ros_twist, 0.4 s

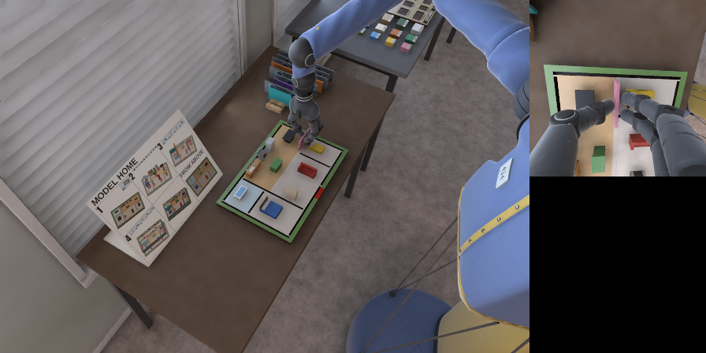R 641 -440 76, -10 2 -99, -95 28 10, 10, tips 0 -17 176, 15 15 178, -15 15 178. Base. Camera 526 592 1285, 14 -55 -82, -97 -26 1

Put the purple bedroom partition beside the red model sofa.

twist: {linear: {x: 0.001, y: 0.002, z: 0.003}, angular: {x: 0.00, y: 0.00, z: 0.00}}
gripper: {position: 0.013}
thumb: {thumb_x: 0.000, thumb_y: 0.000, thumb_z: 0.000}
index: {index_x: 0.000, index_y: 0.000, index_z: 0.000}
middle: {middle_x: 0.000, middle_y: 0.000, middle_z: 0.000}
cmd_vel: {linear: {x: 0.000, y: 0.000}, angular: {z: 0.000}}
